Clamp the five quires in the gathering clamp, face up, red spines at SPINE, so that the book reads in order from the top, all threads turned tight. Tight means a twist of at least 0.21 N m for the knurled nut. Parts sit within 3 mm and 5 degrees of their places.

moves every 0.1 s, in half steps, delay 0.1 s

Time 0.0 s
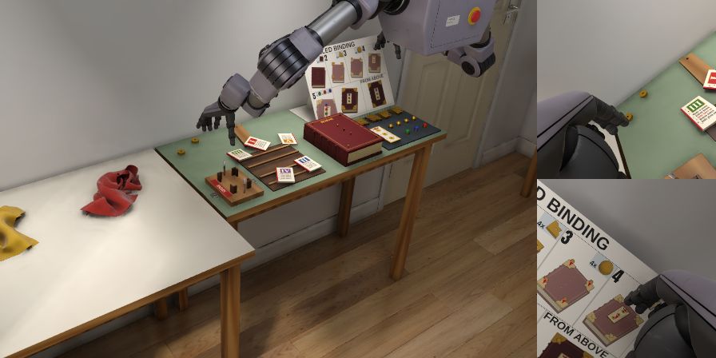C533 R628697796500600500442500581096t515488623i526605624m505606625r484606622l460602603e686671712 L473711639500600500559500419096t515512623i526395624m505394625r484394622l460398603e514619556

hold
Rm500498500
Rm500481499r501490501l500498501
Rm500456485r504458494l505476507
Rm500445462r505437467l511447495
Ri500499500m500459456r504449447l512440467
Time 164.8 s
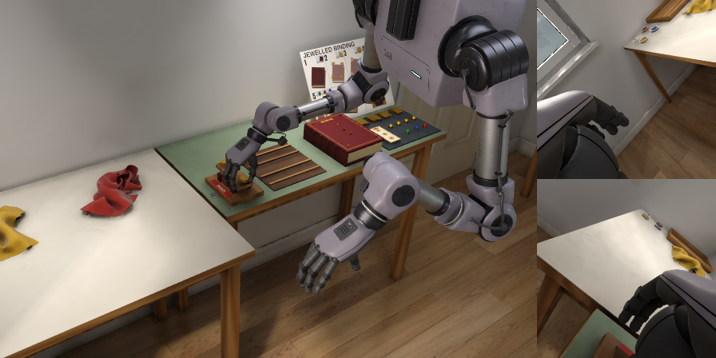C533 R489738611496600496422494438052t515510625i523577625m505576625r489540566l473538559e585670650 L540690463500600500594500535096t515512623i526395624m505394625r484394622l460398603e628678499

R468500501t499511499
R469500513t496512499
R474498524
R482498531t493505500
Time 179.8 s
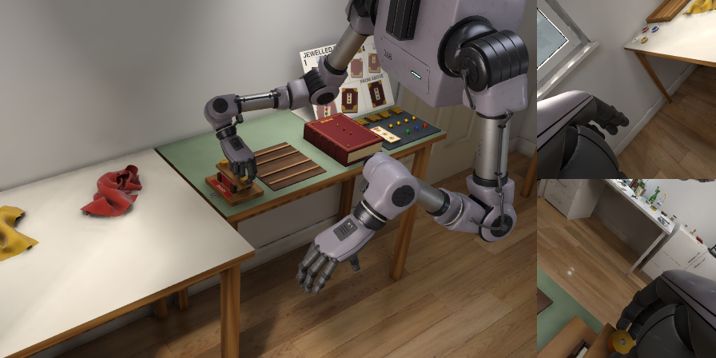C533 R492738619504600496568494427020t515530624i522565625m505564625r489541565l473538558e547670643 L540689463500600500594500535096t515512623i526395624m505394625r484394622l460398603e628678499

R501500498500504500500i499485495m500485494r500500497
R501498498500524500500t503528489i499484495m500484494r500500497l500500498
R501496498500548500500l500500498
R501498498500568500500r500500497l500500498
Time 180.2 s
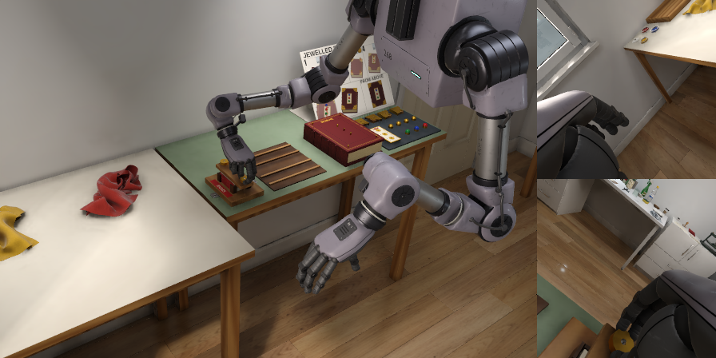C533 R492738619503600496554495416019t513530624i522564625m505563625r489541561l473538555e550669648 L540689463500600500594500535096t515512623i526395624m505394625r484394622l460398603e628678499

R499498497499578502500t506529488l500501498
R498500499499578502500t508529489m500486494r500501497l500501498
R502500501497570501500t510528489i499487495m500488494r500501497l500501498
R500500500497542501500t511527490l500501498
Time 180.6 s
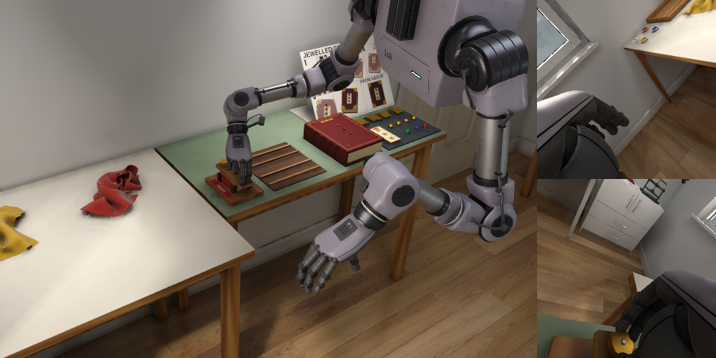C533 R492738619501600495504495400017t510530623i522563625m505562625r488541557l473539553e562664661 L540689463500600500594500535096t515512623i526395624m505394625r484394622l460398603e628678499

R500500500499516502500t511526490i499488496m500489495r500501498
Rl500501499
Rt511525490r500501499l500501499
R500500500500504500500t512525490r500501500
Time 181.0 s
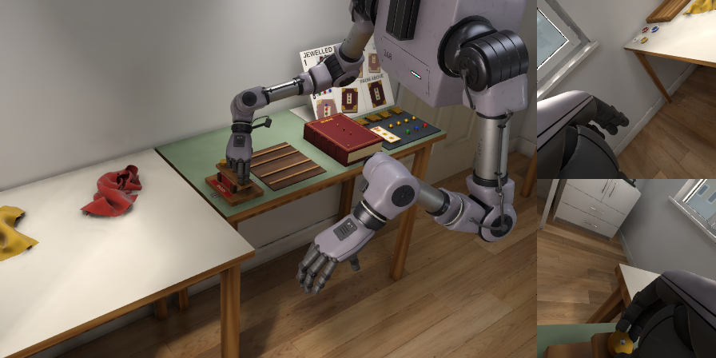C533 R492738619500600494497494400017t510530623i522563625m505562625r488542556l472540551e563663662 L540689463500600500594500535096t515512623i526395624m505394625r484394622l460398603e628678499

R500500500500514500500
R502500501500524500500
R503500499500520500500
Rt511526490
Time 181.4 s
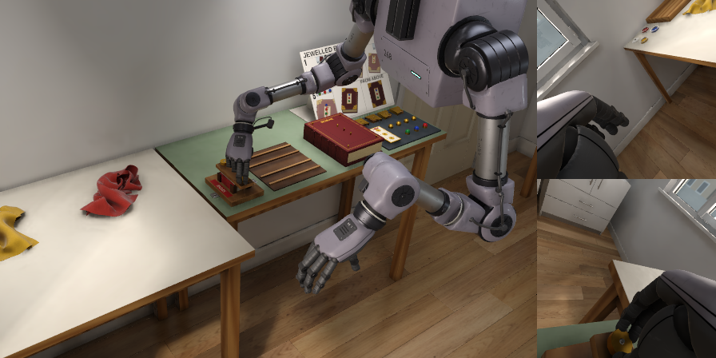C533 R492738619499600494486494401017t512530623i522563625m505561625r488543556l472540551e566663664 L540689463500600500594500535096t515512623i526395624m505394625r484394622l460398603e628678499

hold
hold
R503500499500514500500
R503500499500526500500t512526490
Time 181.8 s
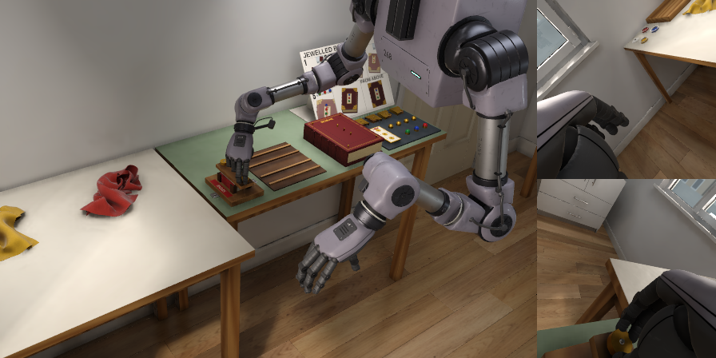C533 R492738619499600494482494402017t512530623i522563625m505561624r488543556l472540551e567662664 L539689463500600500594500535096t515512623i526395624m505394625r484394622l460398603e628678499

R503500499500522500500
hold
hold
R504498498500528500500i499486495m500491496
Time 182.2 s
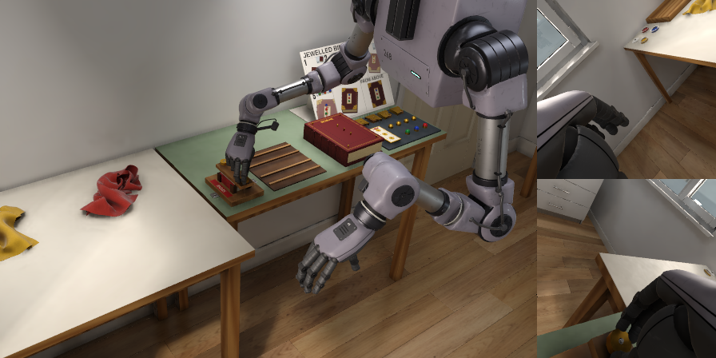C533 R491738619498600494473494404017t514530624i522564625m505561624r488543556l472540551e569662665 L540689463500600500594500535096t515512623i526395624m505394625r484394622l460398603e628678499

R503498495500556500500
R505498496500572500500
R505498496500578500500
R506500494499578502500
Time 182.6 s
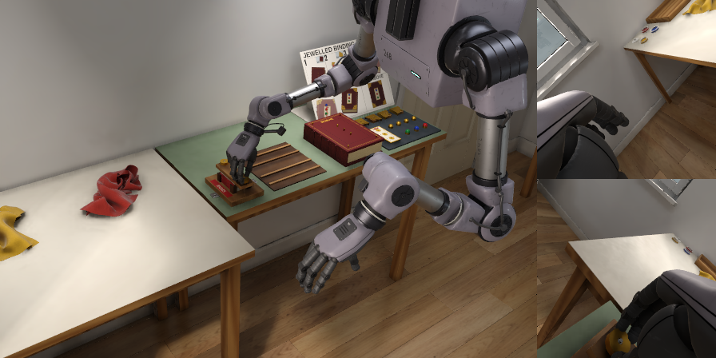C533 R491738619497600496439495421017t513530623i522564625m505560624r488543556l472540551e577663664 L539689463500600500594500535096t515512623i526395624m505394625r484394622l460398603e628678499

R506502494499574502500t513526490m500494497
R507502490499548502500t505524491i499487496m500494497
hold
R507502490498506499500t508521492i499488496
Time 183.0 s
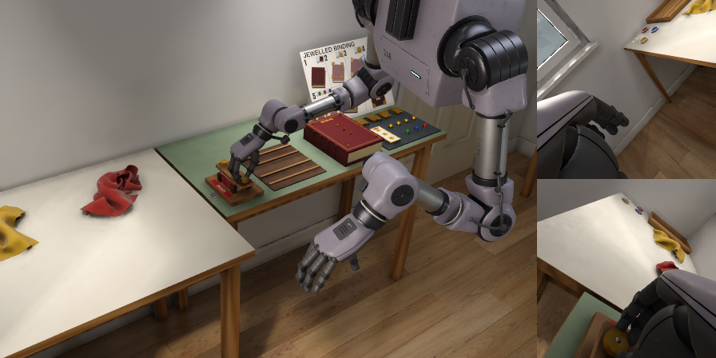C533 R491738620494600498413494452013t508533622i522563625m505557623r488543556l472540551e590668653 L539689463500600500594500535096t515512623i526395624m505394625r484394622l460398603e628678499

Rt510520493m500495497
Ri499489497
Rt508515496i499492498m500496498
R506500492501502498500t503505499i500497499m500498500
R506500492502502497500t500499500i500500499m500500501
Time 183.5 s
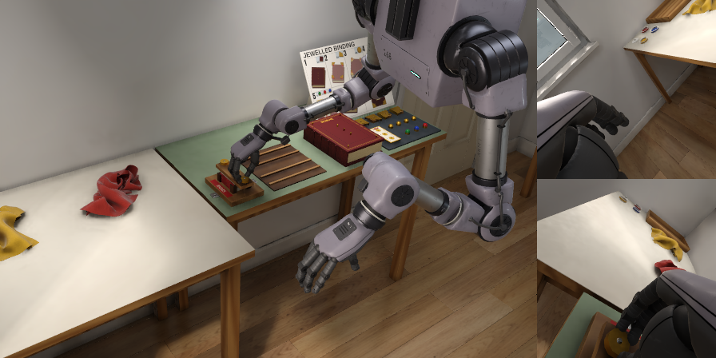C533 R491738620494600498412494453013t507532622i522564625m505558623r488543556l472540551e590668653 L539690463500600500594500535096t515512623i526395624m505394625r484394622l460398603e628678499

R503502492502500494500i500501500
R503502495502500494500t501500500m500500499
R503500495503500492500t502500500i500501500m500501499
R502498497t502498500i500503500m500503499
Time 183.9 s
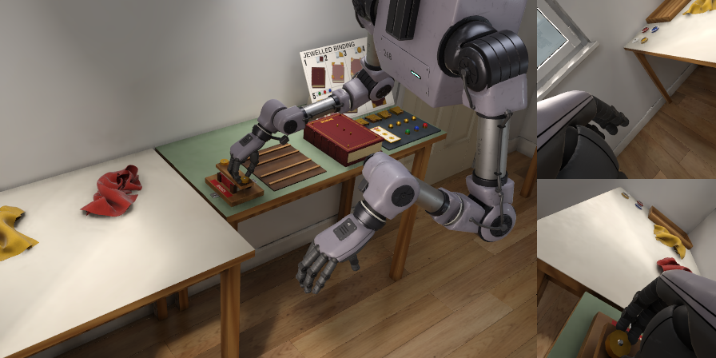C533 R491738619497600499412497453018t505530623i522565625m505560624r488543556l472540551e589668652 L540689463500600500594500535096t515512623i526395624m505394625r484394622l460398603e628678499

R502498497502500497500t505493500i501507500m500509500r500499503l500499502
Rt507491501i501508501m500513501r500498506l500499504
R500500500501500498500t508492501i500505500r500497507l500499504
Rt505497501m500505501r500498506l500499505
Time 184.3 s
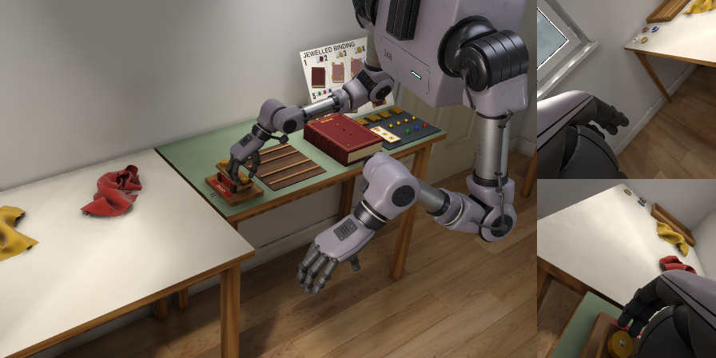C533 R492737619500600500412500453037t512521624i523573625m505572624r489541561l473539554e588669652 L540689463500600500594500535096t515512623i526395624m505394625r484394622l460398603e628678499

Rm500500501r500499504l500499504
R500498500500498500500r500500503l500499504
R498482503500492500500
R493468510500480500500
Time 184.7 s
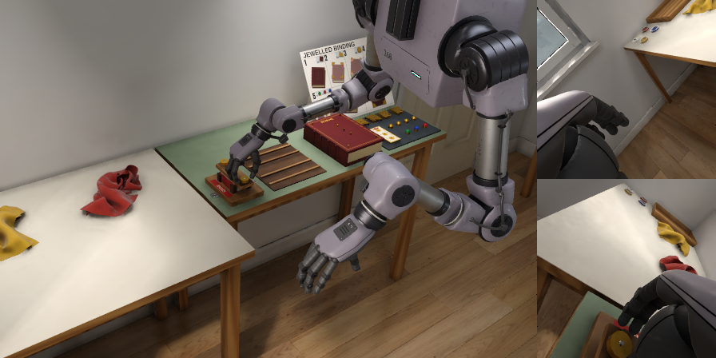C533 R492736619500600500413500451037t515520624i523573625m505572625r489540566l473538559e588668653 L540689463500600500594500535096t515512623i526395624m505394625r484394622l460398603e628678499

R483466522500454500500
R476476532500430500500
R470482538500420500500
R471486536499418497500
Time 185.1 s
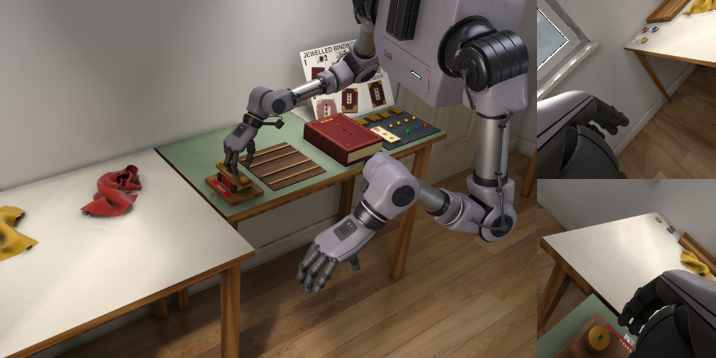C533 R488731624500600501436500423037t515521624i523573625m505572625r489540566l473538559e578661666 L540689463500600500594500535096t515512623i526395624m505394625r484394622l460398603e628678499

R474490535499416497500
R473490537498412499500
R473492540498408499500
R472492542498404499500
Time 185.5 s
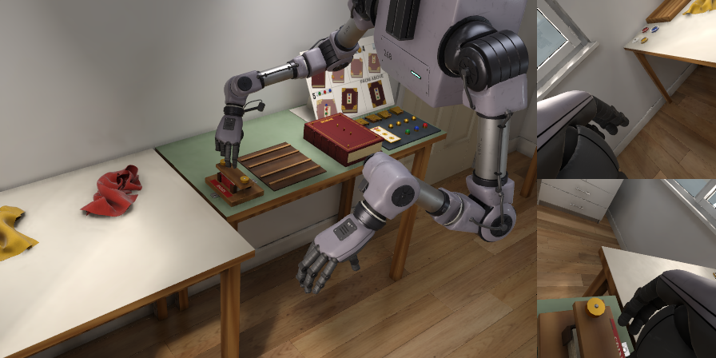C533 R482729631500600501492501400037t515521624i523573625m505572625r489540566l473538559e559655671 L540689463500600500594500535096t515512623i526395624m505394625r484394622l460398603e628678499

R471498540498404499500
R472508539501412498500
R477526535501426498500
R481540525501446498500
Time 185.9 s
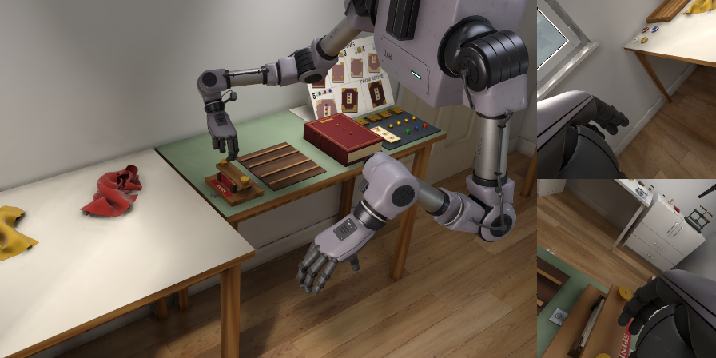C533 R476730640499600500555500416037t515521624i523573625m505572625r489540566l473538559e539659657 L540689463500600500594500535096t515512623i526395624m505394625r484394622l460398603e628678500

R490542515502468497500
R495532504
R499520502
hold
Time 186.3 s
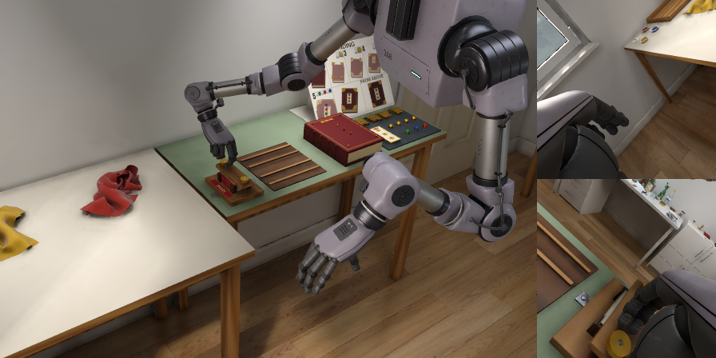C533 R474738643500600500570500428037t515521624i523573625m505572625r489540566l473538559e526659643 L540689463500600500594500535096t515512623i526395624m505394625r484394622l460398603e628678499

hold
hold
R503502499500502500500t500501500i500499500m500498500
R503502499498504499500t500504500i500496500m500495500
Rt500508500i499493500m500492500
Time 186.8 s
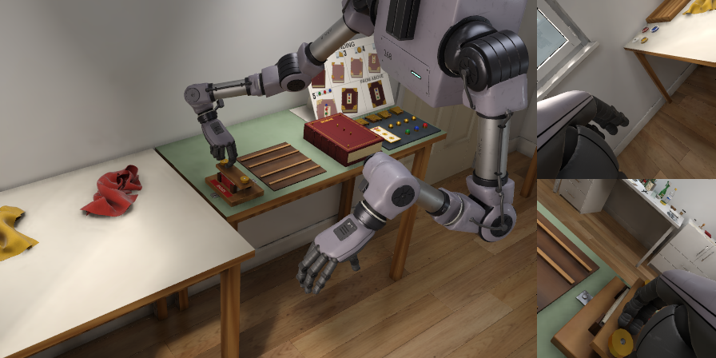C533 R474738643500600500569500428037t515521624i523573625m505572625r489540566l473538559e526660643 L540689463500600500594500535096t515512623i526395624m505394625r484394622l460398603e628678499

R500500500497502498500t500510500i499490500m500495500
R500500500497500498500t500505500i500496500m500495500
R500500500498502499500t500498500i500496500m500496500
R501500498498514499500t501505499i500498499m500497499
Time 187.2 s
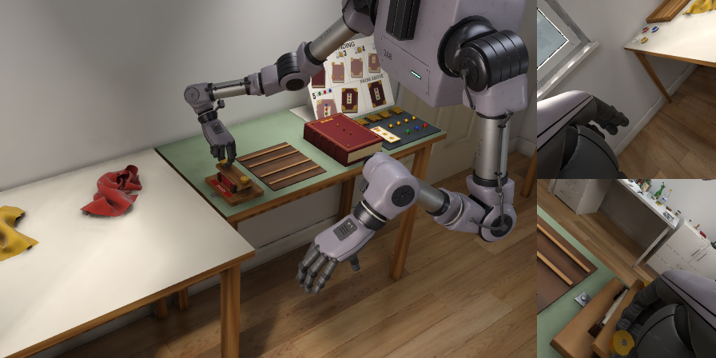C533 R475738643502600498568498427023t515527624i522565625m505565625r489540566l473538559e525659643 L540689463500600500594500535096t515512623i526395624m505394625r484394622l460398603e628678499

R501498498500528500500t502517495i499492498m500493497r500500497l500500498
R501498498500550500500t502522493i499492497m500493496
R502498497500568500500t502520494r500500497l500500497
R501498496499580502500t503521493i499492497m500491496r500500497
